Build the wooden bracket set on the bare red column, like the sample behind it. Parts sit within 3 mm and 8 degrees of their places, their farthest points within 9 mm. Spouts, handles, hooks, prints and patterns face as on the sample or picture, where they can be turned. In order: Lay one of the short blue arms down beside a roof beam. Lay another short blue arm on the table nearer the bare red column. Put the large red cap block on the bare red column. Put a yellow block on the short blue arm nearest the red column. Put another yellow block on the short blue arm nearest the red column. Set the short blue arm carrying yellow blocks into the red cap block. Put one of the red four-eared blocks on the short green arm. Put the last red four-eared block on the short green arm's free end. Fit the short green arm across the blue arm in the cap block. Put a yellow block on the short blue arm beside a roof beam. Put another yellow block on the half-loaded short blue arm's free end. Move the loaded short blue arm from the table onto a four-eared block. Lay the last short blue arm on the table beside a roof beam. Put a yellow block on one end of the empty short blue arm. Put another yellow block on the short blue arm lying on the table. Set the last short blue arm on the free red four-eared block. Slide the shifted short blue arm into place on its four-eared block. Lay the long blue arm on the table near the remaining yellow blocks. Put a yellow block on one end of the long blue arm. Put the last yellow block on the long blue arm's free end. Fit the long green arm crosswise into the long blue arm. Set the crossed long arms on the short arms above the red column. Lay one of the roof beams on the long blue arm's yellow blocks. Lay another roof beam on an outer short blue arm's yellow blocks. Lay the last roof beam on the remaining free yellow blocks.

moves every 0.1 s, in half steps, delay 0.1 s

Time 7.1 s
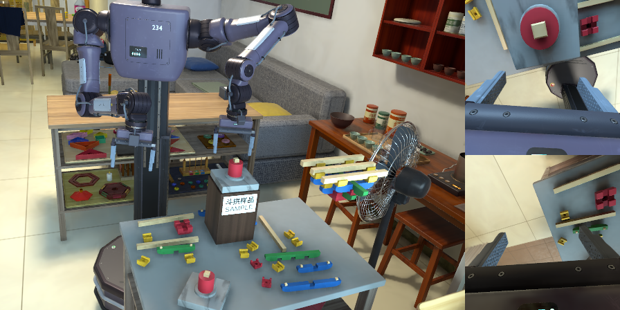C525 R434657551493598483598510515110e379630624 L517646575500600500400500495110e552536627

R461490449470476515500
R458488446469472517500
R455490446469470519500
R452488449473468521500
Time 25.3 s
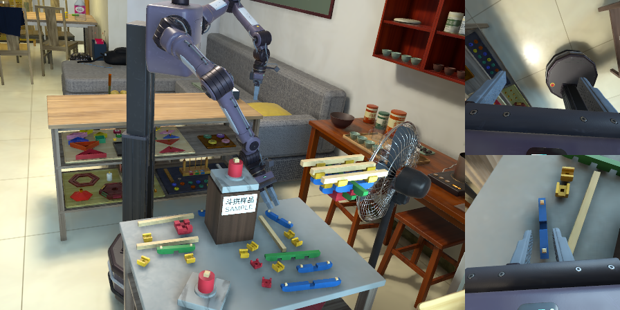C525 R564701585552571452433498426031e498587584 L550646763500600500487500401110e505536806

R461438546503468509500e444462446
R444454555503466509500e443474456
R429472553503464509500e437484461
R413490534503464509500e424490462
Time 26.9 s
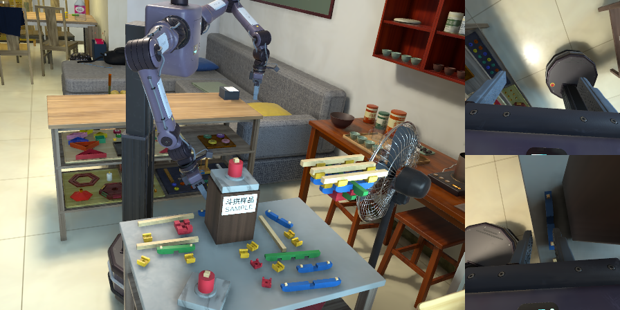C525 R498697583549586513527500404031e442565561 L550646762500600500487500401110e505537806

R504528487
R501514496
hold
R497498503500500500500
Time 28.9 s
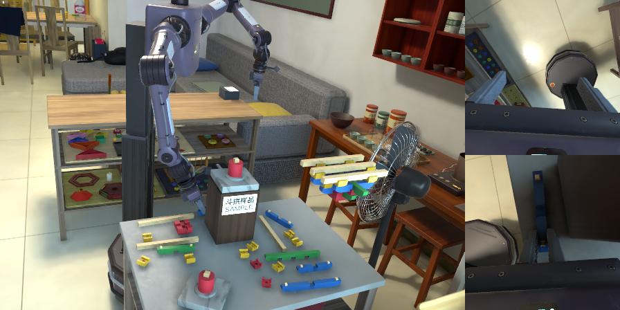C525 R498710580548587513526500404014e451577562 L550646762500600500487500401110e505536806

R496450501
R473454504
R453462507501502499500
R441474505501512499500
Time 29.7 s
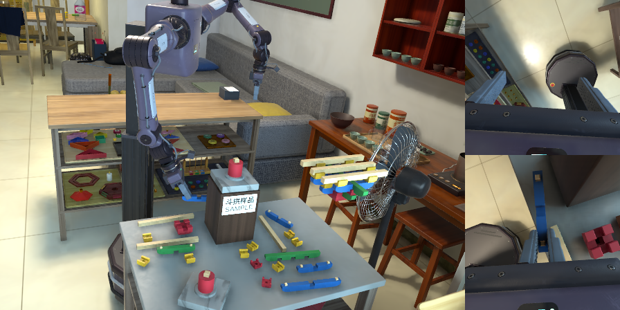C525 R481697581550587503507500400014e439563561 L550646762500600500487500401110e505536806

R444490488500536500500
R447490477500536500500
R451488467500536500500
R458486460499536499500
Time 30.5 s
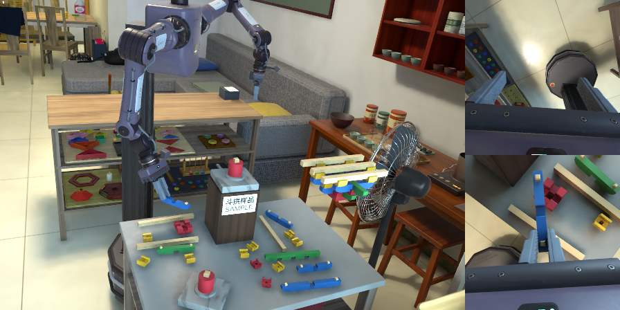C525 R462692566544587476452500412014e436560561 L550646762500600500487500401110e505536806

R488486442500536500500
R489486440500536500500
R492488441499536499500
R494490442500536500500
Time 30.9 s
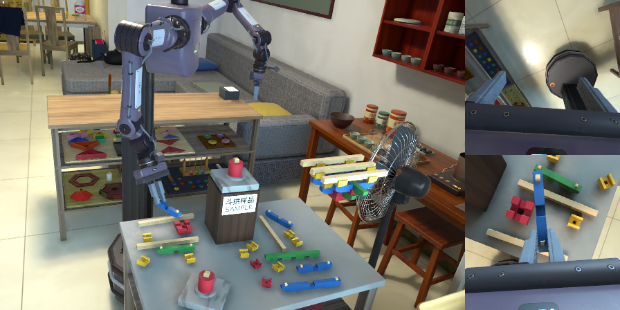C525 R460689552536587465430500429014e434554562 L550646762500600500487500401110e505536806

R496492442500536500500
R501494441500536500500
R505496442500536500500
R508498445500536500500
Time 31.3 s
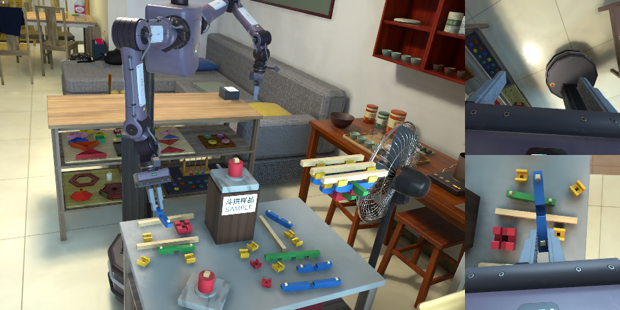C525 R460688539525587457413501451014e431552563 L550646762500600500487500401110e505536806

R511502445499538501500
R513506448499538501500
R519508451500536500500
R522512454500536500500
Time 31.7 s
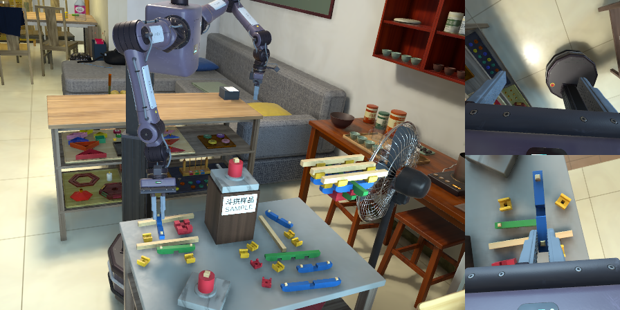C525 R462689526511587451402500478014e432554563 L550646762500600500487500401110e505536806

R525516456500536500500
R527516459500536500500
R527518462500536500500
R526522464500536500500
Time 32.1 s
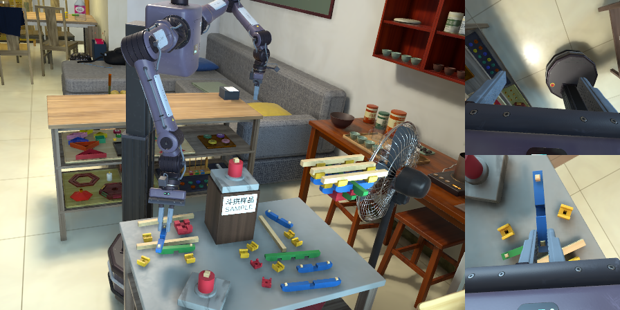C525 R469693516497587451400500506014e439561561 L550646762500600500487500401110e505536806

R524524465499536501500
R520526472499532501500
R516524479499526499500
R507522487499518499500
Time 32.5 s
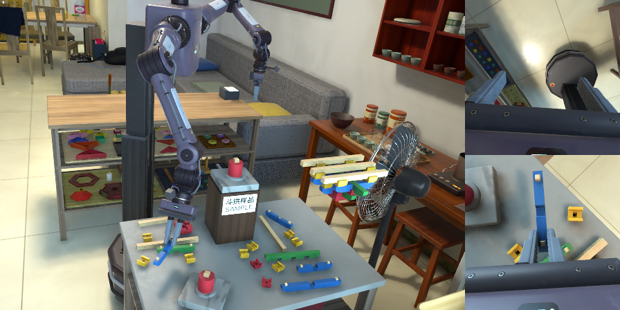C525 R474699509484587453405500531014e450572561 L550646762500600500487500401110e505536806

R501518496500510500500
R499508501
hold
hold
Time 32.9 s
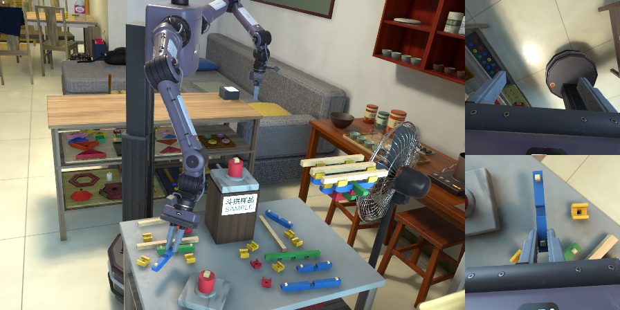C525 R475702507481587454407500538014e456577562 L550646762500600500487500401110e505536806

hold
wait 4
R499516496499502501500
R497534491
R499536496
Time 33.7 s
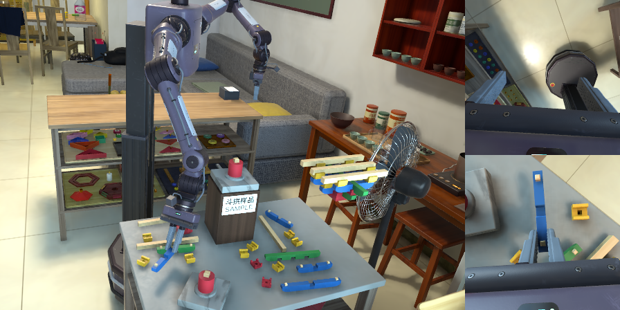C525 R475704507481587454408500538014e457579563 L550646762500600500487500401110e505536806

R497528500
R497518503
R497510503
hold
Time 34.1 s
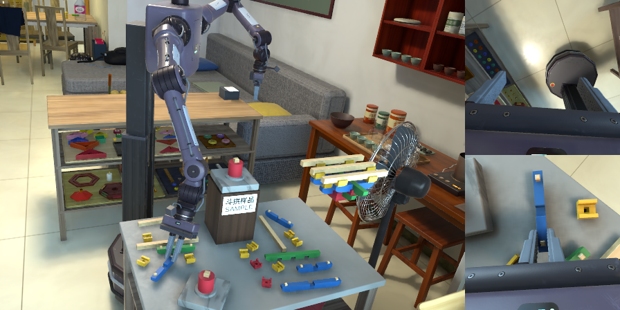C525 R475711506480587454408500539014e461586565 L550646762500600500487500401110e505536806

R500500503
R499498501
hold
R499498501500500500511
hold
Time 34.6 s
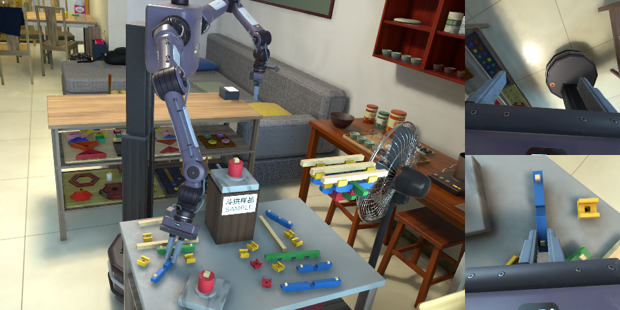C525 R475712506480587454408500538014e461587566 L550646762500600500487500401110e505536806

hold
hold
hold
hold
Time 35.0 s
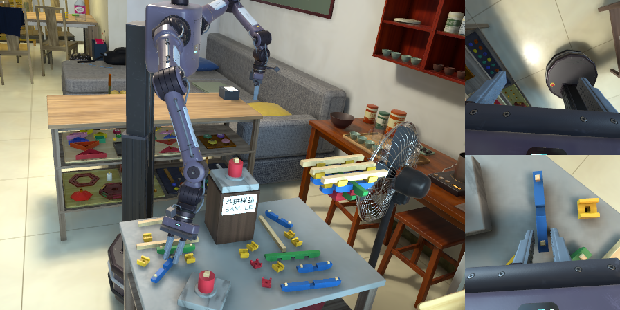C525 R475712506480587454408499538025e461587566 L550646762500600500487500401110e505536806

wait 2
R499472501
R497448503500502500540
R497444506504508496540
R498450513509516492540
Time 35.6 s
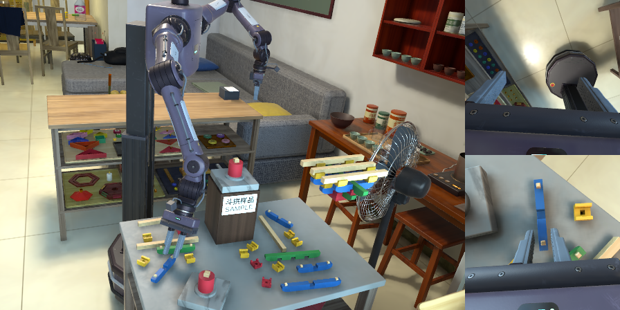C525 R475705506480587455408500540025e458581564 L550646762500600500487500401110e505536806

R501452530511524489540
R505456548513530485526
R505470562514530483500
R506484572516530485500
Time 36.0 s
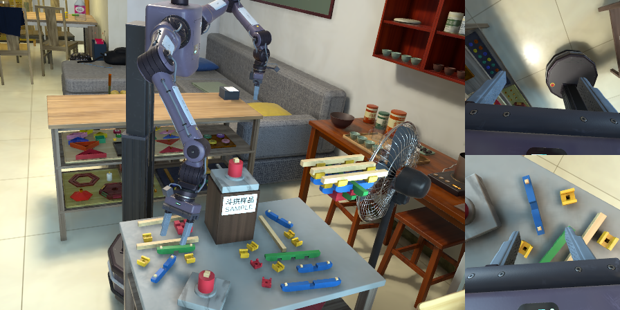C525 R475695514482592466418504557068e451572561 L550646762500600500487500401110e505536806

R506494578516530485500
R508498579516530485500
R506500578516530485500
R508502576516532485500
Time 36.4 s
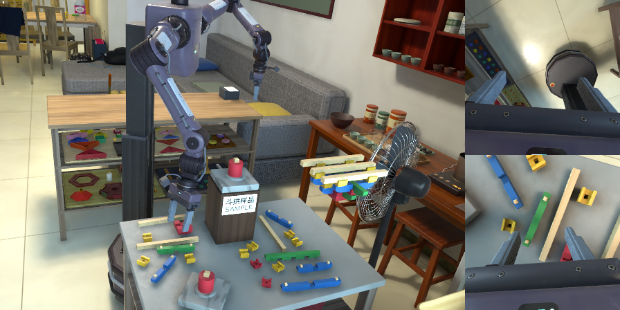C525 R477694531487597481434505575068e446566561 L550646762500600500487500401110e505536806

R508506576516532485500
R508510574514530486500
R506518561513526487500
R505526545511520489500
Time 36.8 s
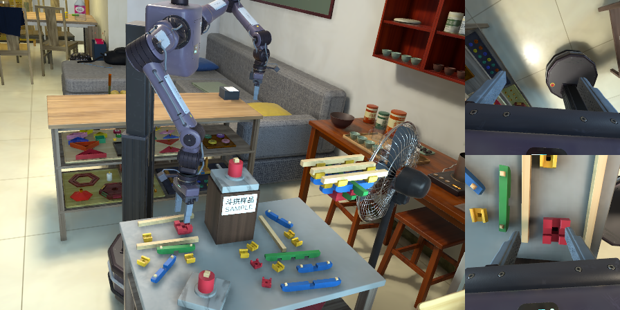C525 R479696547495600495454502589068e443564561 L550646762500600500487500401110e505536806

R503530528509514492500
R501526513504508496500
R499514504
hold
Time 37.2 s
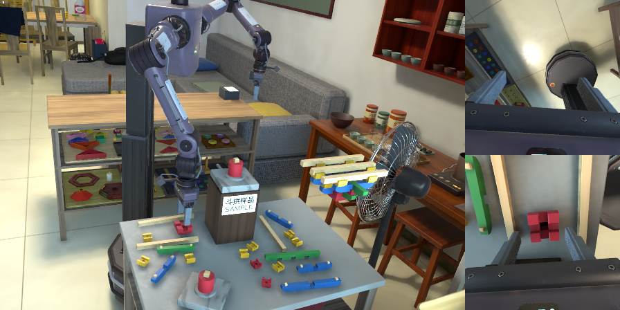C525 R480702552499600500463500593068e444566561 L550646762500600500487500401110e505536806

hold
hold
R497514503500500497500
R497532503
R497538503
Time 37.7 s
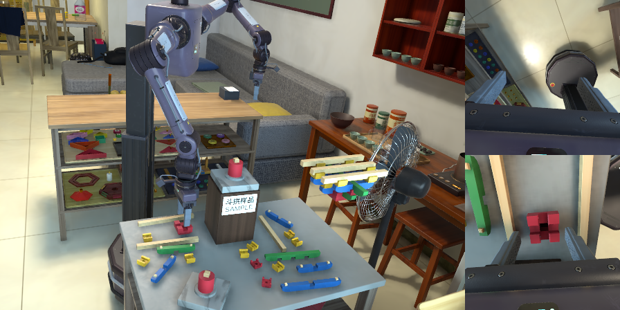C525 R480704552500600500463500593068e445568561 L550646762500600500487500401110e505536806

R499534504500500500460
R499522501500500500460
R497512500500500500460
R499506501
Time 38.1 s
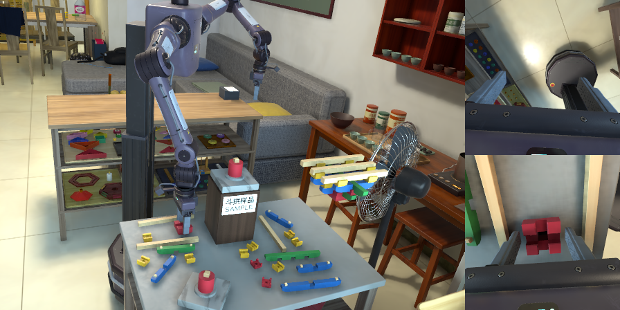C525 R480711552500600500463500593068e449573561 L550646762500600500487500401110e505536806

R499500501499500499460
R499500501499500499490
R499500501500500500490
R499500501500500500490
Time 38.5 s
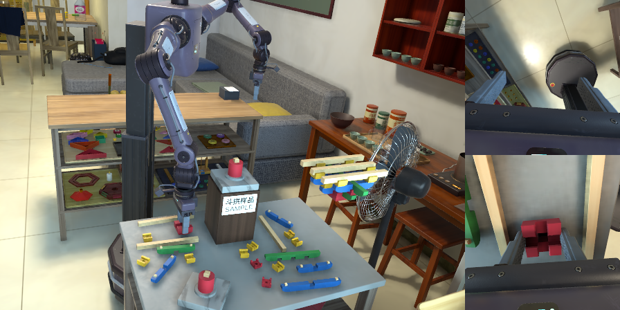C525 R480712552501600500463500593052e449574561 L550646762500600500487500401110e505536806

hold
hold
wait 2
R499488501
R499472501
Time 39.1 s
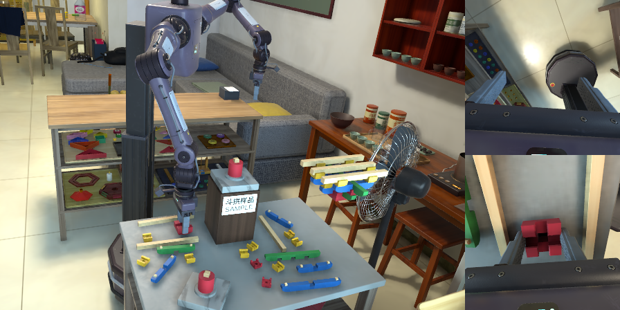C525 R480712552501600500463500593052e449574561 L550646762500600500487500401110e505536806

R497456500
R499448501
R496448499500502500500
R490450493500504500500
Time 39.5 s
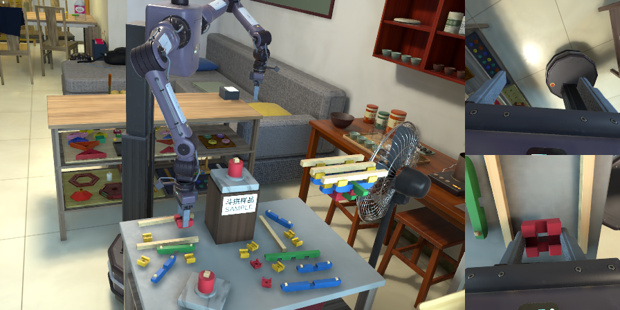C525 R480704552501600500463500593052e445567561 L550646762500600500487500401110e505536806

R479452479500506500500
R466454469501506501500
R465462467501506501500e470474504
R469474471e479486504
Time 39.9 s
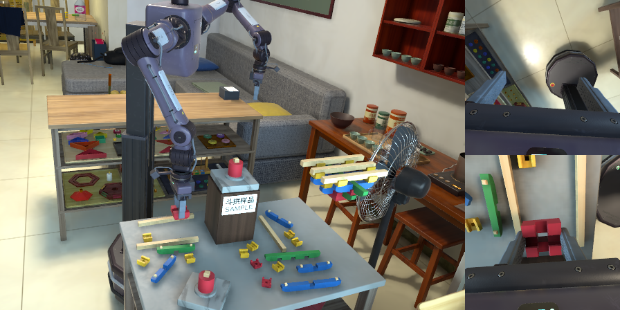C525 R475693548500600500466500594052e438559561 L550646762500600500487500401110e505536806

R482494484500504500500e493496501
R492510494
R497510500
R499502501
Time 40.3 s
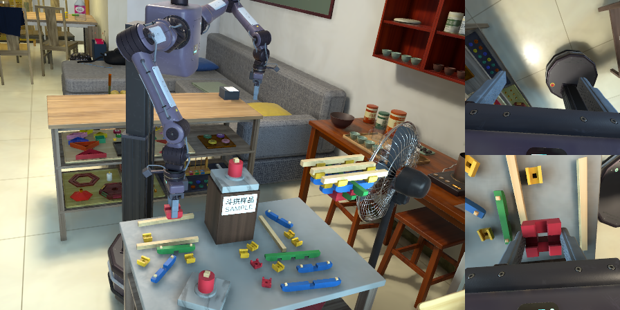C525 R471692543500600501469499595052e436558562 L550646762500600500487500401110e505536806

hold
hold
hold
hold
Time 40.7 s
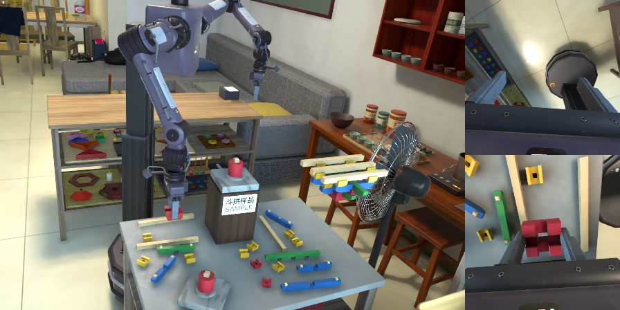C525 R471692543500600501469499595052e436558562 L550646762500600500487500401110e505536806

B502498500
B510490499
B520480499
B530471498
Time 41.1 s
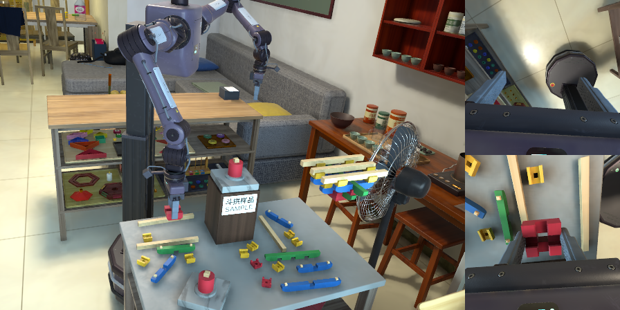C525 R472691542500600500469500595052e438558560 L551646761500600499487500401110e506536804

B536464498
B540460498
B541459498
B540461497
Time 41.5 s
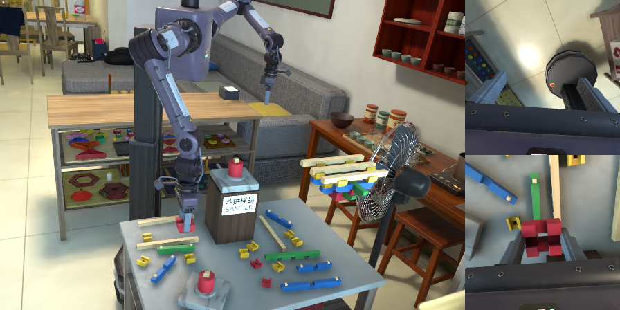C525 R485692524500600501470499595052e450558543 L565646743500600500486500401110e520536786

B535466497
B527473498
B517482499
B508492500
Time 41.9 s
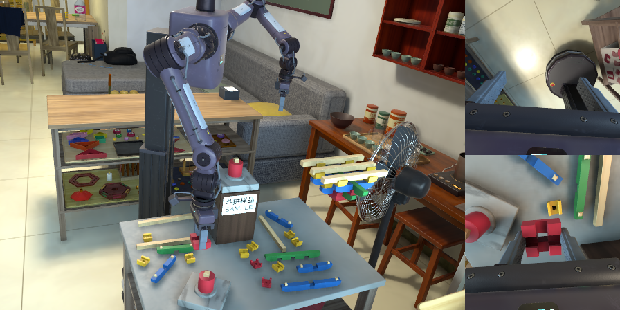C525 R498693505500600501470499596052e463557523 L580646722500600500485500401110e535537767

hold
hold
hold
hold
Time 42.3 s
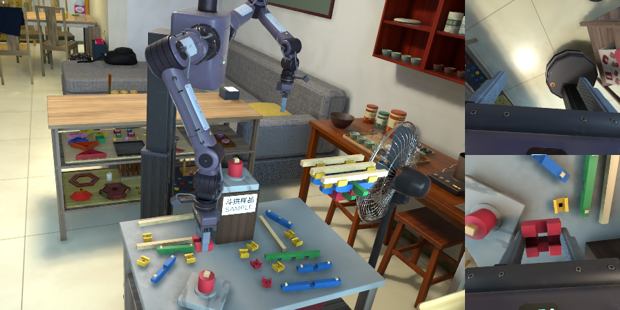C525 R498692505500600500471500596052e463557523 L580646722500600500485500401110e535537767

hold
hold
hold
hold
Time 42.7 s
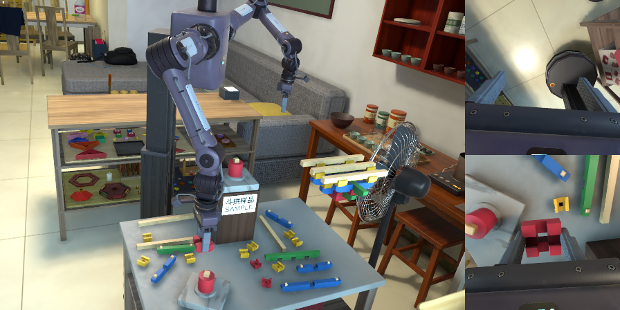C525 R499692504500600501470499596052e464558523 L581646722500600500485500401110e536536766

hold
R500476500500508500500
R502458490500518500500
R505456470500526500500
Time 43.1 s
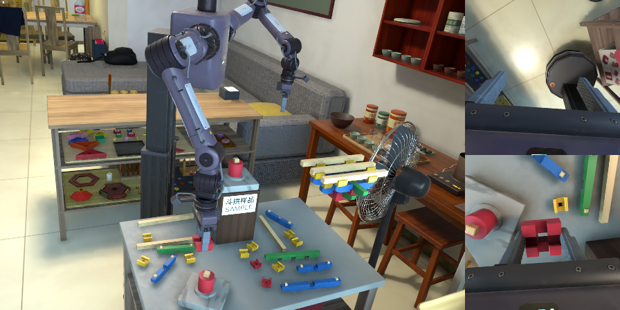C525 R499690504500600501473499596052e463557523 L581646722500600500485500401110e536536766

R506464452500530500500
R509474438500532500500
R511486431500532500500
R512494429500532500500
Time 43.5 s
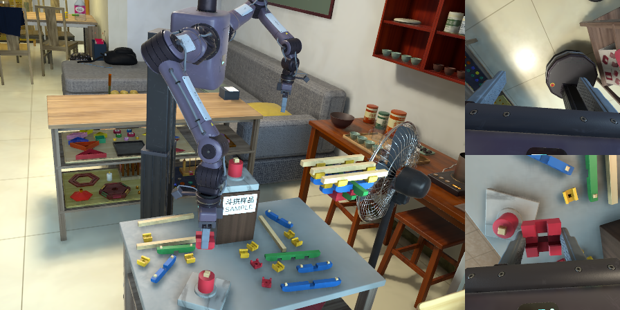C525 R500682494500600501495499600052e462555524 L581646722500600500485500401110e536536766

R512498432497530500500
R508510445497526500500
R503522463497522500500
R502526482499516499500
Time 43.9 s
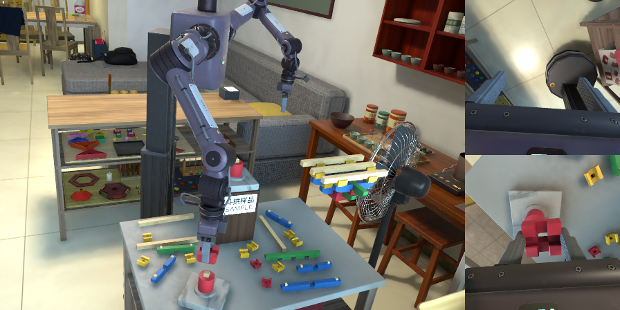C525 R503683479500600500518500598052e468561522 L581646722500600500485500401110e536536766

R500522494500508500500
R497512500
hold
hold
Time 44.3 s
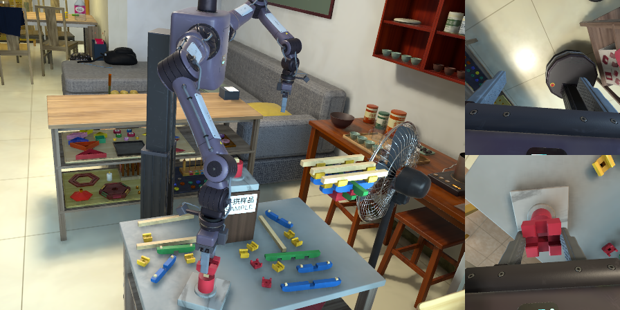C525 R504688476500600500525500597052e472566522 L581646722500600500485500401110e536536766

hold
R497500500500502497500
R499504499
R499508499
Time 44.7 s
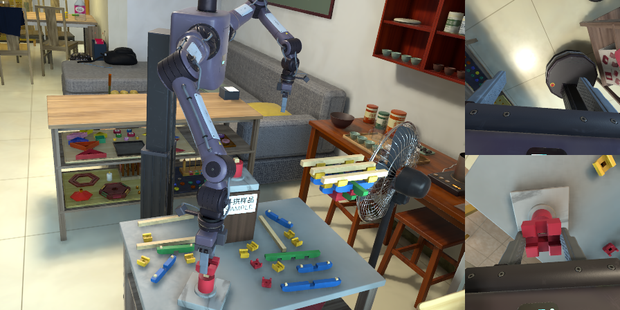C525 R503689476501600500526500596052e472566522 L581646722500600500485500401110e536536766

R499514501
R499518504
R497518503
R499526501
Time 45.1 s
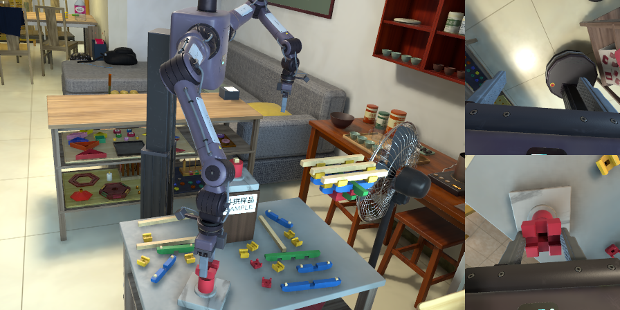C525 R503691476501600500526500596052e474568522 L581646722500600500485500401110e536536766

R499532501
R499530501
R499532501500500500500
R499534501
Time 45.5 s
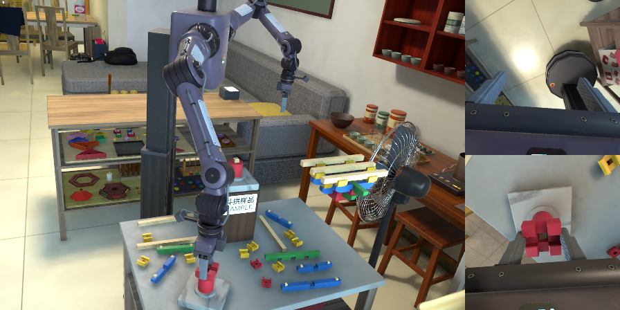C525 R503693476501600500527500596052e476570522 L581646723500600499485499401110e536536766

hold
hold
R497516503500500500510
R497500503
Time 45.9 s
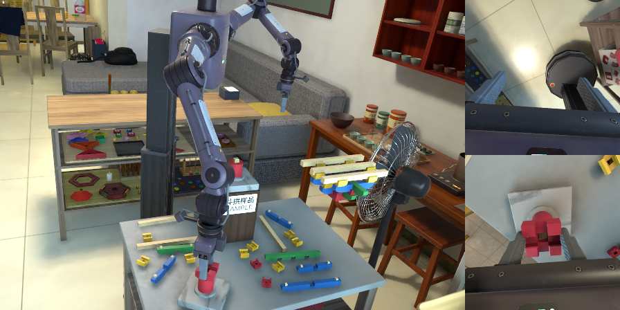C525 R503693476501600500527500596052e476571522 L581646723500600500485500401110e536536766

R499498504
hold
R497496506
R497494506
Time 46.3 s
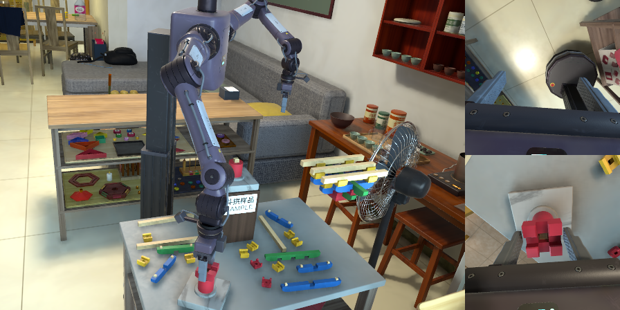C525 R503694476501600500527500596062e474569522 L581646721500600500485500401110e536537766

hold
hold
hold
hold
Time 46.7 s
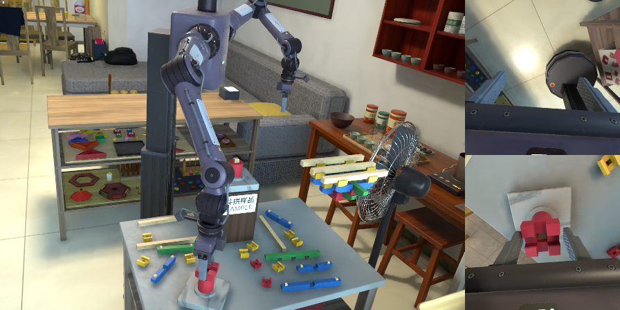C525 R503693476501600500527500596062e474568522 L581646722500600500485500401110e536536766

hold
R497472503
R497448506500498500482
R493442518500490500500
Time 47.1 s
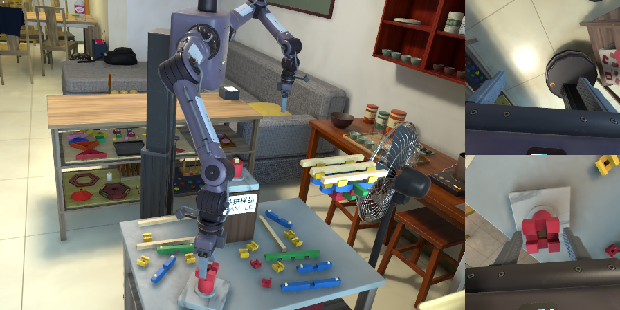C525 R503689476501600500527500596062e473567522 L581646722500600500485500401110e536536766

R485452537500480500500
R474476565500470500500
R465502590500464500500
R461520600500464500500e467474510
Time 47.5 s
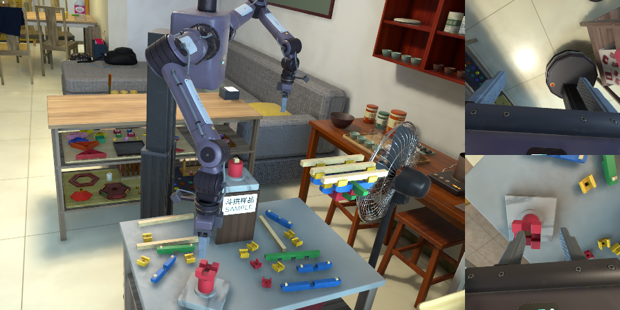C525 R499682487501600500509500600045e464557523 L581646722500600500485500401110e536536766

R462528599500464500500e479486507
R466540592500462500500e496496501
R468554579501464501500e514516495
R480564554501468501500
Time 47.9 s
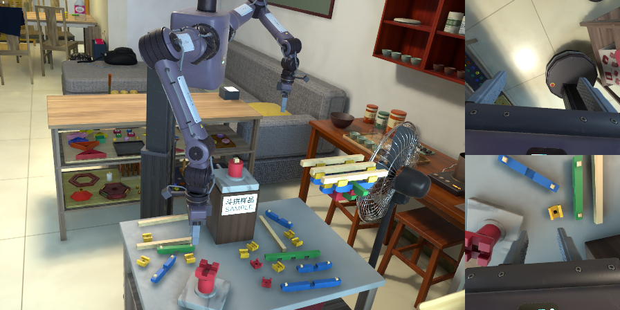C525 R491690507500600500480500598044e459553524 L581646722500600500485500401110e536536766

R491566525500474500500
R494554508500484500500
R496536504500492500500
R497516503500496500500
